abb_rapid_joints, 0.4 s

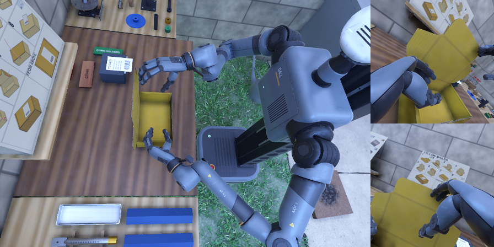R joints 21 35 -33 131 -2 -59 60, 571 -53 1003, 56 38 -74, 79 4 61, 80, tips 17 -2 124, 28 95 125, 6 95 125, -17 95 121. L joints 19 65 -48 118 61 4 76, 547 82 866, 4 -98 -21, -100 -3 -4, 35, tips 17 -21 123, 26 -73 125, 6 -73 124, -15 -72 121. Torso joints 561. Base. Camera 567 358 1636, -16 -38 -91, -99 3 16
T_ROB_R: MoveAbsJ [20.8,34.9,-32.8,131.5,-1.9,-58.8,59.9], vmax, fine, tool0;
T_ROB_R: g_MoveTo 80.0;
T_ROB_R: Set_thumb [16.7,-1.7,123.9];
T_ROB_R: Set_index [28.0,94.7,124.7];
T_ROB_R: Set_middle [5.6,95.1,124.8];
T_ROB_R: Set_ring [-16.9,95.1,120.9];
T_ROB_L: MoveAbsJ [18.7,65.3,-47.9,117.7,61.2,3.7,75.7], vmax, fine, tool0;
T_ROB_L: g_MoveTo 35.4;
T_ROB_L: Set_thumb [17.0,-21.0,123.3];
T_ROB_L: Set_index [25.9,-73.0,124.7];
T_ROB_L: Set_middle [5.6,-72.9,124.2];
T_ROB_L: Set_ring [-14.9,-72.5,121.1];
Set_torso [560.6];
Set_base [0.0,0.0,0.0];

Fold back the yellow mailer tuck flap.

T_ROB_R: MoveAbsJ [29.7,34.7,-38.0,126.4,-12.7,-60.7,57.2], vmax, fine, tool0;
T_ROB_R: g_MoveTo 79.5;
T_ROB_R: Set_thumb [16.8,-1.6,123.9];
T_ROB_R: Set_index [28.3,94.3,124.7];
T_ROB_R: Set_middle [5.6,95.3,124.8];
T_ROB_R: Set_ring [-16.8,95.3,120.8];
T_ROB_L: MoveAbsJ [20.7,65.9,-50.8,116.7,62.4,4.7,77.1], vmax, fine, tool0;
T_ROB_L: g_MoveTo 36.0;
T_ROB_L: Set_thumb [17.1,-20.9,123.3];
T_ROB_L: Set_index [26.3,-73.2,124.2];
T_ROB_L: Set_middle [5.6,-72.4,124.2];
T_ROB_L: Set_ring [-14.9,-76.5,121.2];
Set_torso [559.3];
